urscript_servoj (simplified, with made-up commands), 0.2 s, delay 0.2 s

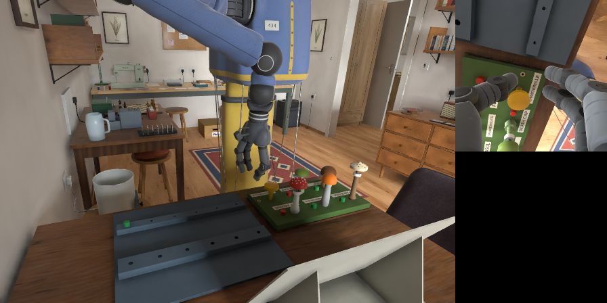R joints 92 53 -120 117 -68 -6 -40, 574 -331 906, -11 0 -99, -97 -20 11, 36, tips 0 -31 177, 15 28 178, -15 28 178. Torso joints 852. Base. Camera 1310 -721 1293, -86 35 -36, 37 93 3
servoj([1.6086, 0.9298, -2.0874, 2.0502, -1.1789, -0.1060, -0.6899])
rq_move(194)
set_thumb([0.000, -0.031, 0.177])
set_index([0.015, 0.028, 0.178])
set_middle([-0.015, 0.028, 0.178])
set_torso([0.852])
set_base([0.000, 0.000, 0.0000])

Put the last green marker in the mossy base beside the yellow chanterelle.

servoj([1.6159, 1.0825, -2.1056, 1.9847, -1.1776, -0.0962, -0.8539])
set_middle([-0.015, 0.029, 0.178])
set_base([0.000, 0.000, -0.0001])
